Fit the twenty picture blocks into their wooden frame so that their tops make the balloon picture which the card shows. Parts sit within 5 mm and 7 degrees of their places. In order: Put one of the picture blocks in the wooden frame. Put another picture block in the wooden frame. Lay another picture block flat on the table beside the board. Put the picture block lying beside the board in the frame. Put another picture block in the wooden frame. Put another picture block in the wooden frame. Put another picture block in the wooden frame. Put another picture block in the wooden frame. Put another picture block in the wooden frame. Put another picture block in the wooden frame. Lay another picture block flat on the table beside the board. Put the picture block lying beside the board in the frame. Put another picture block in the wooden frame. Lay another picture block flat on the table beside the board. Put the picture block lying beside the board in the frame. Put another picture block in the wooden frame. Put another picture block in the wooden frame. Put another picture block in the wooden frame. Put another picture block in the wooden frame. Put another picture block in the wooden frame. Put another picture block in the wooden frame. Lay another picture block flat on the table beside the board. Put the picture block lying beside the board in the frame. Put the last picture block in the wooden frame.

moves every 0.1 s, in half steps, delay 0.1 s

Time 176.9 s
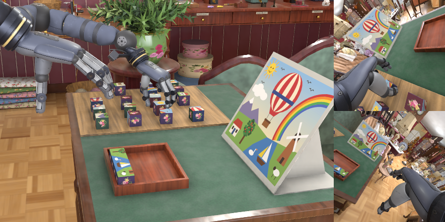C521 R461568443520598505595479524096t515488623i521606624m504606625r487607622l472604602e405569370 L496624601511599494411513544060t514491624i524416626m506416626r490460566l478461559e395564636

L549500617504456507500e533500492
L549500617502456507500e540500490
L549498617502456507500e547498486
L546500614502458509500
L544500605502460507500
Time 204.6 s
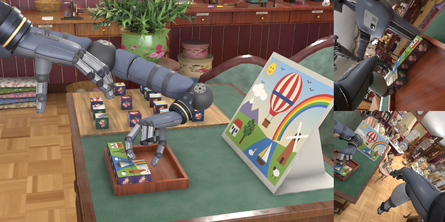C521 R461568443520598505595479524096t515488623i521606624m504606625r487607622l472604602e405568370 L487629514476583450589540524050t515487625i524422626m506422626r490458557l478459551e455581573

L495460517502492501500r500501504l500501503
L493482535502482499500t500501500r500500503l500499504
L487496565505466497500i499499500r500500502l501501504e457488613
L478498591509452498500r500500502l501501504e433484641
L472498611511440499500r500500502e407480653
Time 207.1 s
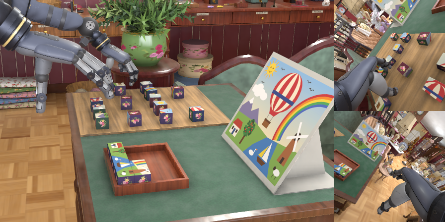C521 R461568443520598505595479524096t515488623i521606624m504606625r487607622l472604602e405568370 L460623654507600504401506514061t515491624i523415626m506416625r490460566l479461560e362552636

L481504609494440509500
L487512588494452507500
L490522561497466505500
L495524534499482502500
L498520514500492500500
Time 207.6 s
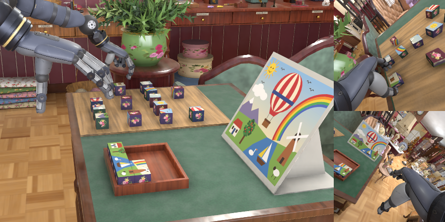C521 R461568443520598505595479524096t515488623i521606624m504606625r487607622l472604602e405568370 L456626678500600500404500471061t515491624i523415626m506416625r490460566l479461560e367550636

L499510504
L498504499
hold
hold
L500508500t500496500i500503500m500504500
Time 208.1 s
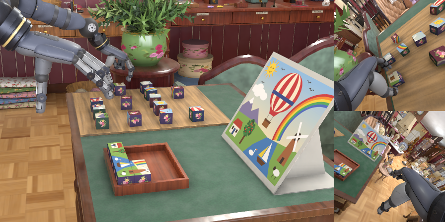C521 R461568443520598505595479524096t515488623i521606624m504606625r487607622l472604602e405568370 L456628679500600500405500469061t515491624i523415626m506416625r490460566l479461560e368551637

L502518501t500495500i500504500m500505500
L502524501t500495500i500504500m500505500
L500524500t500496500i500504500m500505500
L500518500t500496500i500505500m500505500
L501512498t500496500i500505500m500505500
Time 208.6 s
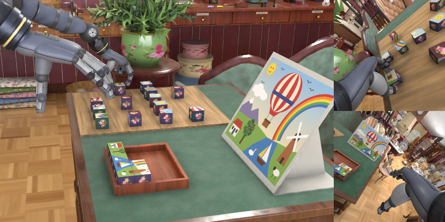C521 R461568443520598505595479524096t515488623i521606624m504606625r487607622l472604602e405568370 L456633679500600500405500469048t515485624i523421626m506423625r490460566l479461560e370552637

Lt500496500i500506500m500505500
Lt500496500i500506500m500505500
L500500500t500496500i500506500m500505500
L500498500t499496500i500506500m500505500
L500488500t500498499i500502499m500501499
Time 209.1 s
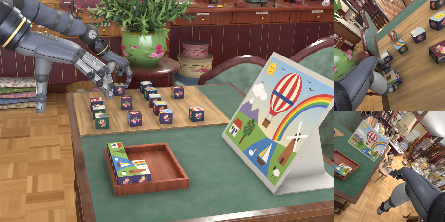C521 R461568443520598505595479524096t515488623i521606624m504606625r487607622l472604602e405568370 L456634679500600500405500469038t515481625i523429626m506429626r490460566l479461560e370553637

L497474495t500493499i500503499m500502499r500500499l500500499
L495450480t501488498i500504499m500504498r500500497l500500497
L494432459499500502500l501500497
L498442437t501489498i499506499m500506498r500500497
L507464421499502504500r500500497l501499497
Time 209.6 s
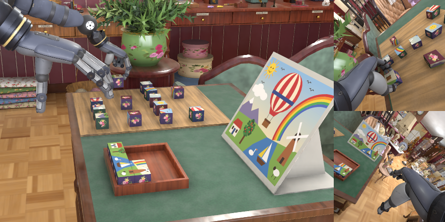C521 R461568443520598505595479524096t515488623i521606624m504606625r487607622l472604602e405568370 L455623673500600500405500469036t515480624i524429626m506429625r490460563l479461557e365548636

L515486405498502506500
L522496394498502506500m500505499r500500497l500500498
L526500387497502505500r500499497l500500498
L527500385496502507500
L525500384496500507500
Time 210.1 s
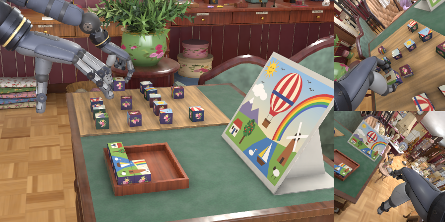C521 R461568443520598505595479524096t515488623i521606624m504606625r487607622l472604602e405568370 L460620643494600499404494471036t515480624i523429626m506429625r491460558l479460553e366539634

L525500384497500505500r499499498l500499498
L527500385497502505500
L527500383496502507500
L527500385498502508500r500498499l500499499
L525500384498502506500
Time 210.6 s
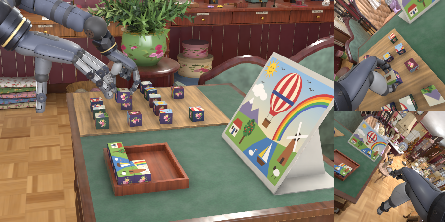C521 R461568443520598505595479524096t515488623i521606624m504606625r487607622l472604602e405568370 L467620615489599497405488472036t515480624i523429626m506429625r490459556l478459551e374545636

L525500384498502506500
L527500385498502508500
L527502385498502508500
L527500385498502506500e605600464
L525500384498500506500e609584451
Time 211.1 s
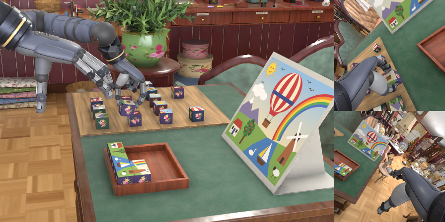C521 R461568443520598505595479524096t515488623i521606624m504606625r487607622l472604602e405568370 L473620584483598495405482474036t515480624i523429626m506429625r490457556l478458551e395569635

L525498383498502506500
L525500383498502508500
L527502385498502508500
L527502385498502506500
L525500384498502506500e587524409
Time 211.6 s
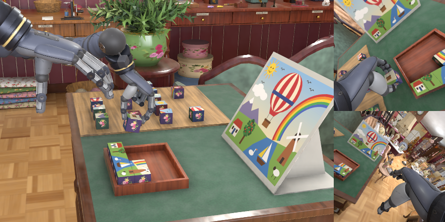C521 R461568443520598505595479524096t515488623i521606624m504606625r487607622l472604602e405568370 L480620553477597494406476475036t515480624i523429626m506429625r490457556l478458551e423588618

L524498388498502506500e579500416
L521500398498500506500e570478426
L517504420499500504500t502490498m500506498e550476443
L513508443e532488459
L506508469498500501500
